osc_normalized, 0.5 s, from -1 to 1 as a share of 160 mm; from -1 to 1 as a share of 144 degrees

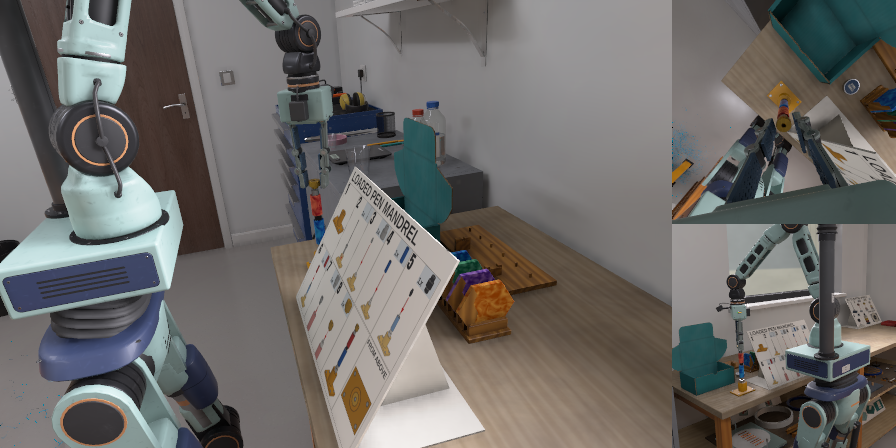R 381 170 229, 0 0 -100, 87 -50 -1, 32. Base. Camera 237 -737 501, 18 90 -39, 97 -23 -9

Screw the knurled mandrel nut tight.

[-0.001, 0.000, 0.002, 0.000, 0.000, 0.410, 0.53, 0.000, 0.000, 0.000]
